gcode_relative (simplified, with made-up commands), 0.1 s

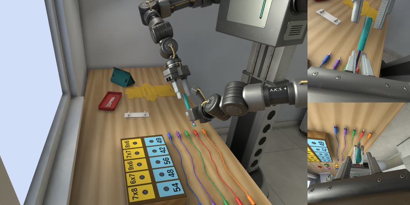R 443 41 916, -7 60 -79, -98 -20 -6, 40. L 437 95 852, -10 -80 -59, -99 3 13, 13. Base. Camera 935 707 1323, -41 -78 -48, -89 45 3

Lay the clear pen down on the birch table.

T1 G91 G1 X6.7 Y-11.3 Z10.4
T2 G91 G1 X-0.6 Y-0.8 Z-1.1 A1.0 B0.2 C0.0 S0.3
